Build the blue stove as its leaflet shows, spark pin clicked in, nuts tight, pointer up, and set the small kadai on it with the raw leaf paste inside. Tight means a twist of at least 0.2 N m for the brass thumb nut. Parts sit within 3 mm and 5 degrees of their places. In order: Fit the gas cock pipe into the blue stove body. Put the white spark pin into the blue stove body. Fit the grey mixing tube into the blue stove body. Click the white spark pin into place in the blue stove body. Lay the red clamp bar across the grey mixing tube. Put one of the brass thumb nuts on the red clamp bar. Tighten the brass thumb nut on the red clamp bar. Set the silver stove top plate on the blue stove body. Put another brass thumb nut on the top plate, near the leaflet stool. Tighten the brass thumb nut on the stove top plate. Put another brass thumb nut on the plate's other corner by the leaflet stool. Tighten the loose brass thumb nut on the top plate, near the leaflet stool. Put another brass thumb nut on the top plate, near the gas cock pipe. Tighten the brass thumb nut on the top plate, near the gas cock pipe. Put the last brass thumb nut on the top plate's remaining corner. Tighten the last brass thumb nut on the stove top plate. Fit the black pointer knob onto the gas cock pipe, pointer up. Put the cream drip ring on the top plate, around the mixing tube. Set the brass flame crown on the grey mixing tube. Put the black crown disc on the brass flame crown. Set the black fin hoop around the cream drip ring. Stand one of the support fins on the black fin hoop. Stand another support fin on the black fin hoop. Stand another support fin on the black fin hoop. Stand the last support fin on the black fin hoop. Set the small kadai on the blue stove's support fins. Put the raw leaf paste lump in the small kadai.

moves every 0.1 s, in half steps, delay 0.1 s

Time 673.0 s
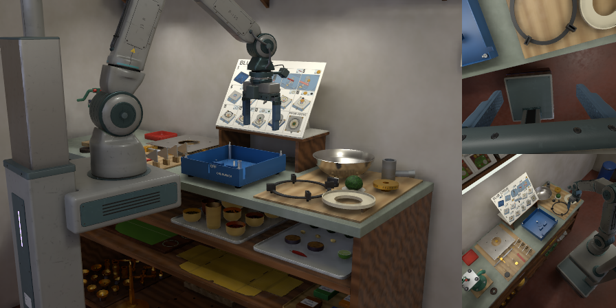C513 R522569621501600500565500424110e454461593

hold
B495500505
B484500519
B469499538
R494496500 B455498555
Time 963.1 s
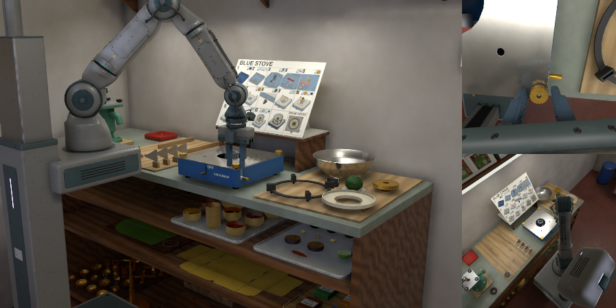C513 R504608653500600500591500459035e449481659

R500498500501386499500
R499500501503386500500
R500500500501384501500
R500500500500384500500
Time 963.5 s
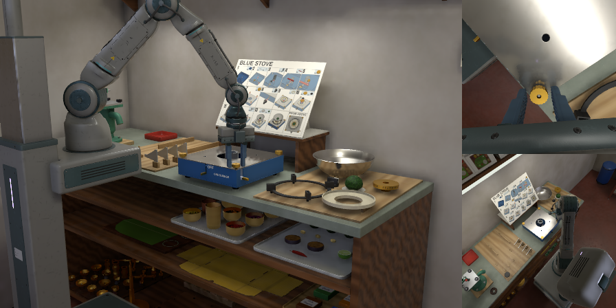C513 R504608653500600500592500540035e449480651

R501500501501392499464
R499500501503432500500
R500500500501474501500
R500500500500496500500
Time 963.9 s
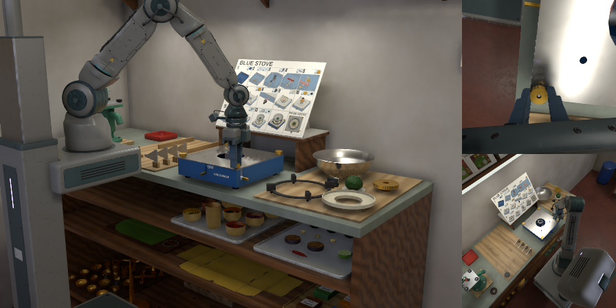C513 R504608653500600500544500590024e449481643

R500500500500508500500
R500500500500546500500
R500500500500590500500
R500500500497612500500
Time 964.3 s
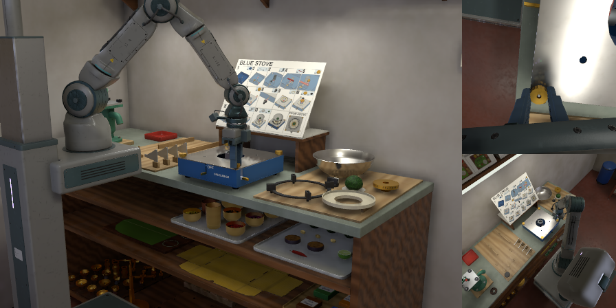C513 R504608653499600500553500585023e449481644

R500500500497616500500
R500500500497616500500e500498552
R500500500497616500500
R499500499499614501500
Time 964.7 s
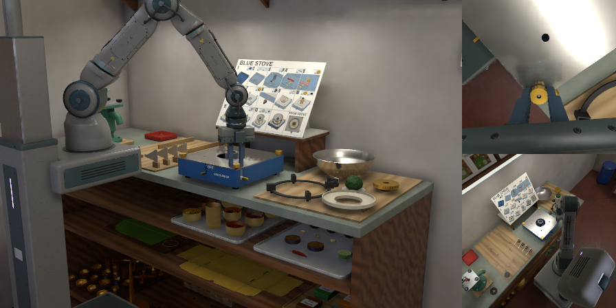C513 R504608653500600501598500519023e449480652

R499500499499614501500
R499500499499616501500
R499500499499616501500
R499500499499616501500
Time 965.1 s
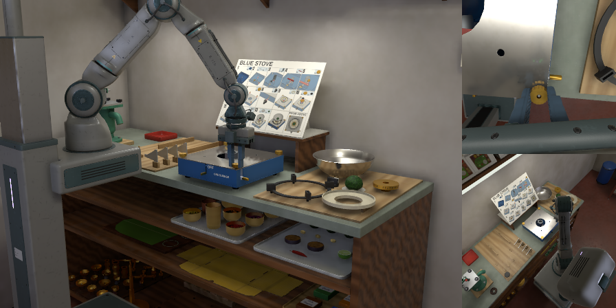C513 R504608653500600501581500441023e449481661

R499500499497616503500
R499500499497616503500
R499500499499616501500
R499500499497616500500e500516550
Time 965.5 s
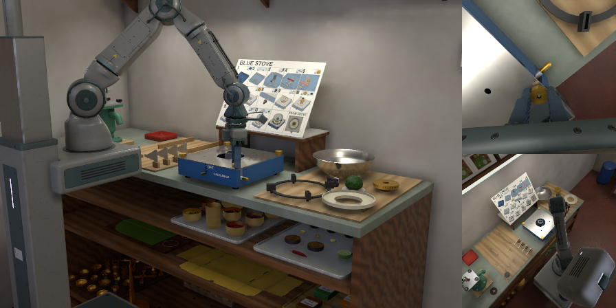C513 R504608653500600500510500401023e449483670

R499500499497616500500
R499500499497616500500
R499500499497614500500
R500500497497614500500
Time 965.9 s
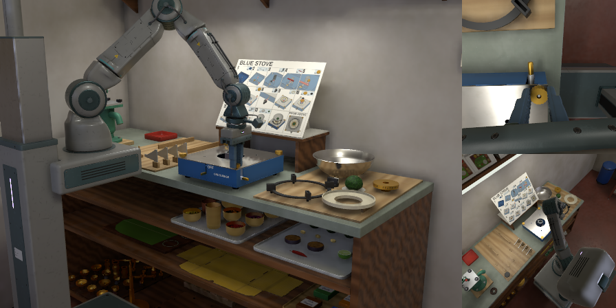C513 R504608654500600501433500426023e449486679

R500500497497616500500e501526554
R500498497497616500500
R500498497497616500500
R500498497497616500500
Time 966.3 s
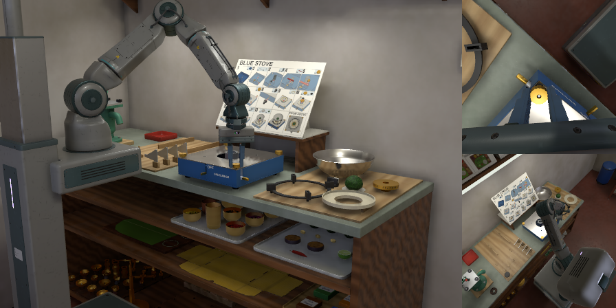C513 R504608654500600501400500499023e449490689

R500498497497616500500
R500498497499616501500
R500498497499608501500
R500498497497570500500
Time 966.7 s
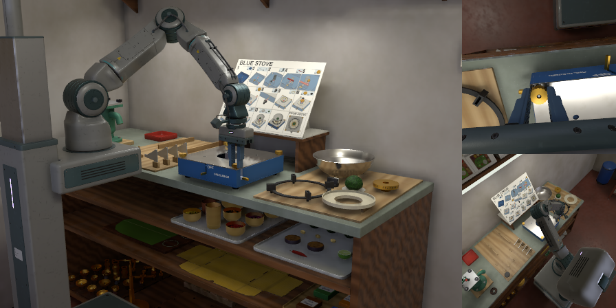C513 R504608654500600501432499573023e449496697

hold
hold
R500498497499500501500
hold
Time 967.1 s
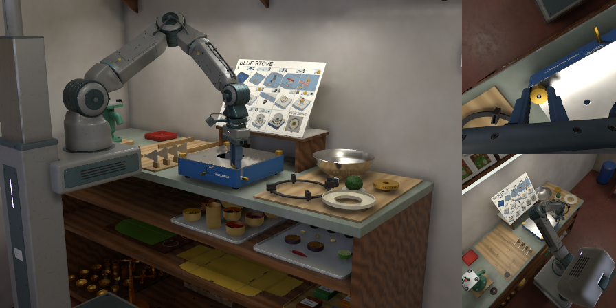C513 R504608654500600500458500591023e449498700

hold
R500498497500498500515
R500498497500498500513
hold
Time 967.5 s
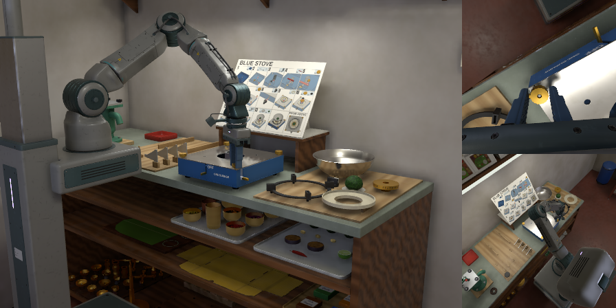C513 R504608653500600500458500591039e449499700

hold
R500502500500492500500
R500502500500454500500e500494492
R500502500500412500500
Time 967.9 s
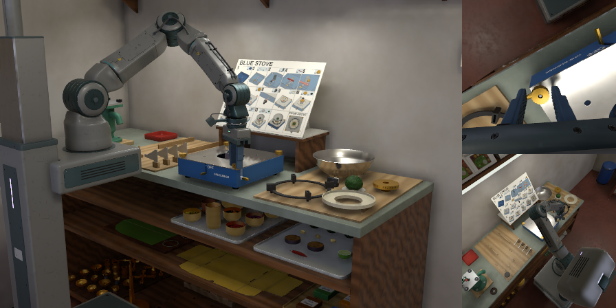C513 R504608653500600500453500588036e449498700

R500502500500388500500
R500500500501384501500
R499500501501384501500
R499498501501384501500
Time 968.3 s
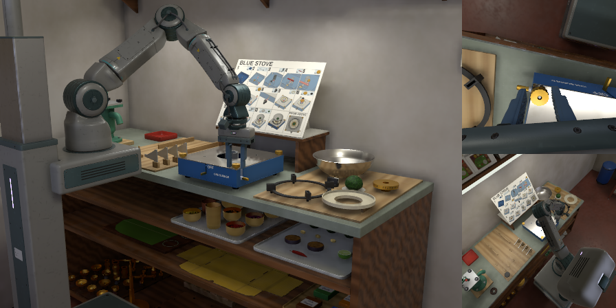C513 R504608653499600500404499529036e449494693

R500498500501384499500
R500500500501384499500e499478460
R500500500501384501500
R499500501501384501500
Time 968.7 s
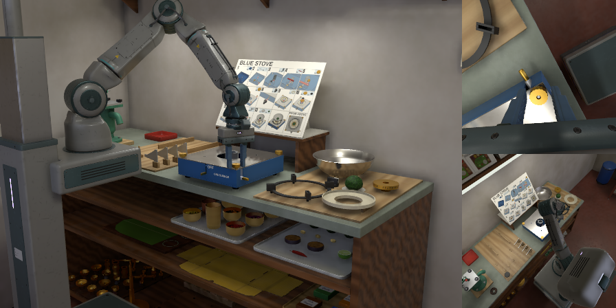C513 R504608653500600500414500449036e449488684

R500498500501384501500
R500500500501384501500
R501500501501384499500
R500500500501386499500
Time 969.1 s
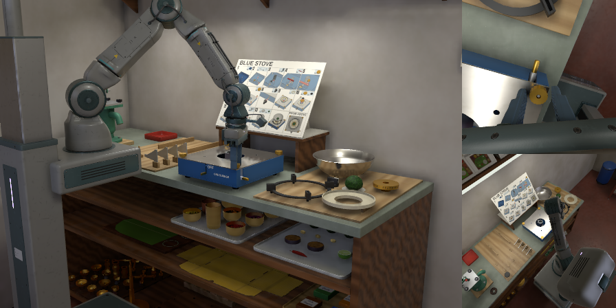C513 R504608653499600500480500402036e449484675

R499498499501386501500
R500500500501384501500
R501500501501384501500
R500500500501384499500
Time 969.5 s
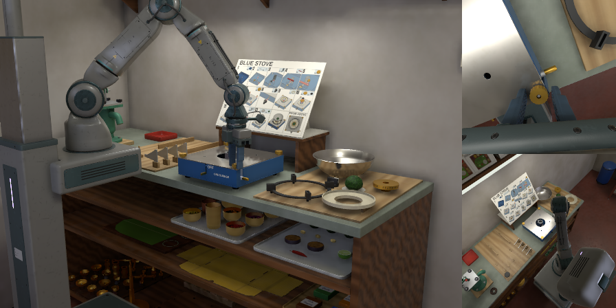C513 R504608653499600500559500419036e449482666

R499500501501384499500e499494463
R499500501501386501500
R499500501501386501500
R500500500503384500500
